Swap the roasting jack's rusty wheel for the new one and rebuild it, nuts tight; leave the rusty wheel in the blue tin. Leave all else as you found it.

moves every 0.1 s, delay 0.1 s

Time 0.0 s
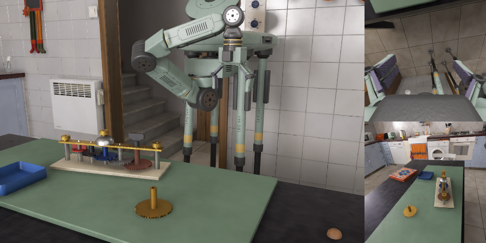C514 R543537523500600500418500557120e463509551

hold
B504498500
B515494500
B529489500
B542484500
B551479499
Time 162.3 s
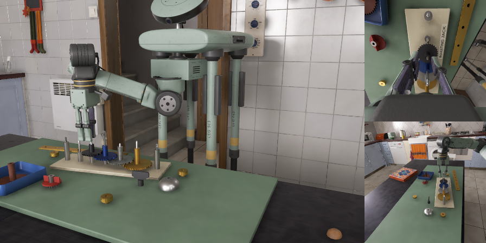C514 R425565487500600500525500597029e400526571

R480510455
R479514455
R480515455
R480518455
R482523461499501501500
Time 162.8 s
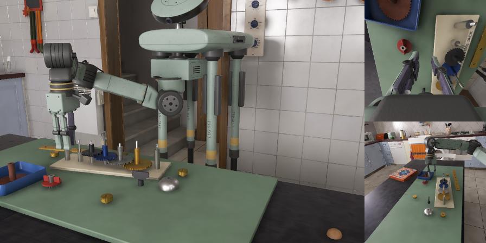C514 R416568465501600501525499597029e403528551

R485526467
R490524479
R495519490
R498511498
hold
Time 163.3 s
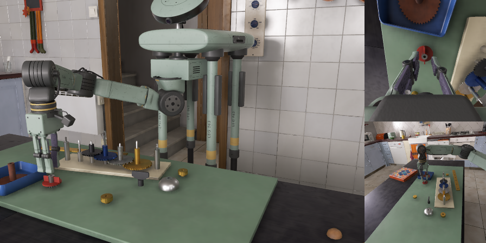C514 R409579451500600500526500597029e406534539

R500501500
hold
R500501500
R501507500500499500500
R500513501500498500500
R500514501
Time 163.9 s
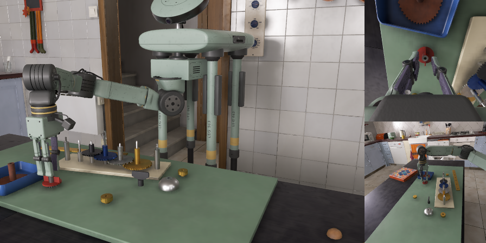C514 R410581451500600500525500597029e406535540

R500510500500499500471
R500506499
R500503500
hold
hold
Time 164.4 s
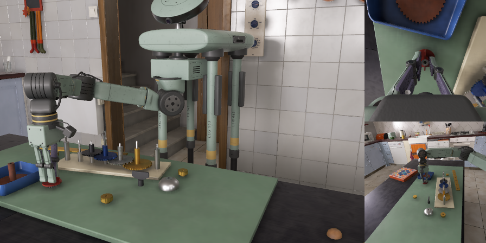C514 R409586451500600500523500597015e405537540

hold
R501489502
R501478507
R503466518
R505462530
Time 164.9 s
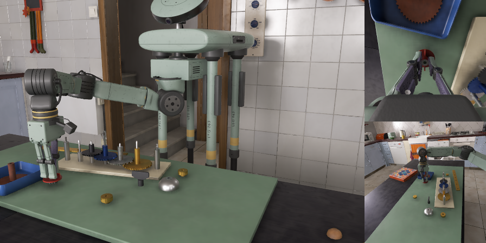C514 R410582452500600500523500597015e405535541

R506465540
R508470546
R508475549
R508479549
R508485550
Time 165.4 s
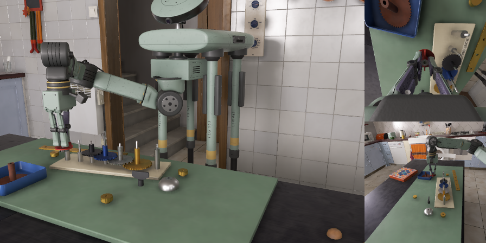C514 R413565472500600499523501597015e402527560

R508491548
R506501533501501499500
R503508517
R501508506
R500503502500500500500
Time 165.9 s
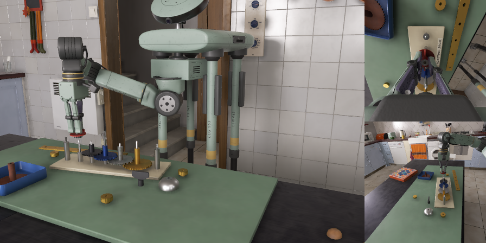C514 R416563492500600500524500597015e400527578

hold
hold
R500502500
R500506500
R500511500
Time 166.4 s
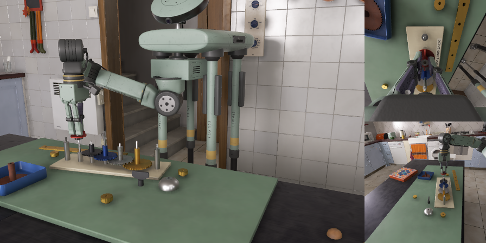C514 R416564492500600500524500597015e400527578

R500515500
R500520500
R500520500
R500515500
R500508500
